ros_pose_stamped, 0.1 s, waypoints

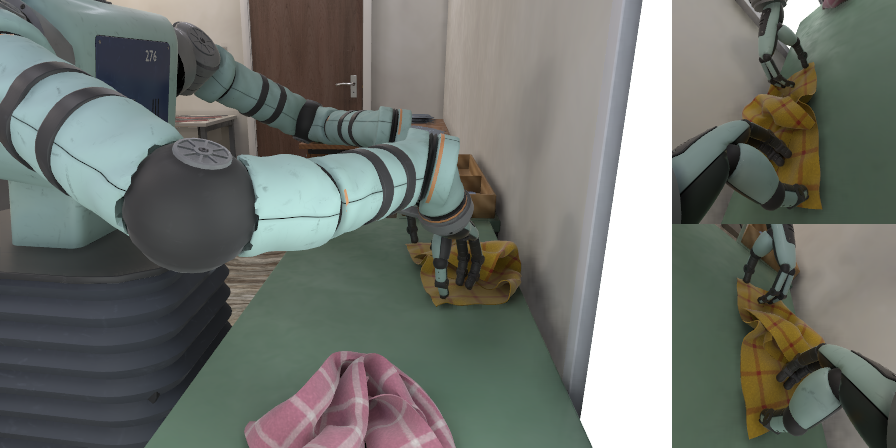R 546 -20 18, 0 1 -100, 57 82 0, 35, tips 13 16 104, 18 63 105, 3 63 105. L 510 159 18, 0 0 -100, -73 68 0, 34, tips 12 -16 105, 18 -63 105, 3 -63 105. Base. Camera 489 -668 297, -15 95 -29, 99 15 -1
right_pose: {position: {x: 0.5459, y: -0.0201, z: 0.0177}, orientation: {x: -0.301, y: -0.953, z: -0.003, w: 0.002}}
right_gripper: {position: 0.0351}
right_thumb: {thumb_x: 0.0126, thumb_y: 0.0157, thumb_z: 0.1040}
right_index: {index_x: 0.0179, index_y: 0.0632, index_z: 0.1050}
right_middle: {middle_x: 0.0035, middle_y: 0.0635, middle_z: 0.1052}
left_pose: {position: {x: 0.5096, y: 0.1593, z: 0.0182}, orientation: {x: -0.397, y: 0.918, z: -0.001, w: 0.000}}
left_gripper: {position: 0.0343}
left_thumb: {thumb_x: 0.0123, thumb_y: -0.0159, thumb_z: 0.1045}
left_index: {index_x: 0.0177, index_y: -0.0629, index_z: 0.1052}
left_middle: {middle_x: 0.0031, middle_y: -0.0627, middle_z: 0.1054}
base: {forward: 0.0000, left: 0.0000, turn_left: 0.000}

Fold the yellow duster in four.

right_pose: {position: {x: 0.5463, y: -0.0206, z: 0.0142}, orientation: {x: -0.305, y: -0.952, z: 0.002, w: 0.002}}
right_thumb: {thumb_x: 0.0127, thumb_y: 0.0154, thumb_z: 0.1040}
right_index: {index_x: 0.0178, index_y: 0.0626, index_z: 0.1050}
right_middle: {middle_x: 0.0035, middle_y: 0.0622, middle_z: 0.1051}
left_pose: {position: {x: 0.5099, y: 0.1591, z: 0.0151}, orientation: {x: -0.395, y: 0.919, z: 0.000, w: 0.003}}
left_gripper: {position: 0.0348}
left_thumb: {thumb_x: 0.0125, thumb_y: -0.0153, thumb_z: 0.1045}
left_index: {index_x: 0.0177, index_y: -0.0632, index_z: 0.1052}
left_middle: {middle_x: 0.0031, middle_y: -0.0628, middle_z: 0.1054}
base: {forward: 0.0000, left: -0.0001, turn_left: 0.000}
